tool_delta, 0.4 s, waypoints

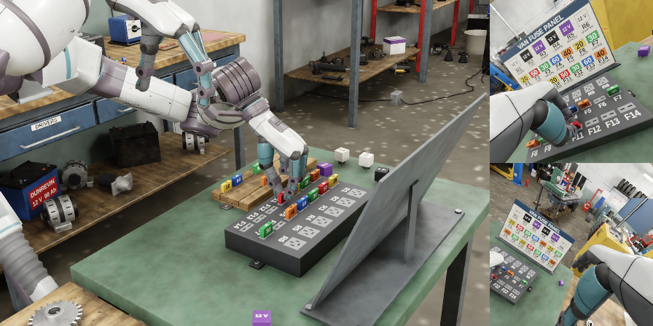R -124 254 850, 0 100 0, 81 0 -59, 119, tips 21 -14 152, 30 130 154, 6 130 155. L 57 548 1043, 1 100 -3, -86 3 51, 0, tips 21 -47 152, 25 -69 155, 9 -56 80. Base. Camera 620, -2 42 91, 100 5 0

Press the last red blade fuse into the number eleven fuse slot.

R501502501500500500500 L500501520499500500501t507459478i509544474m500500499
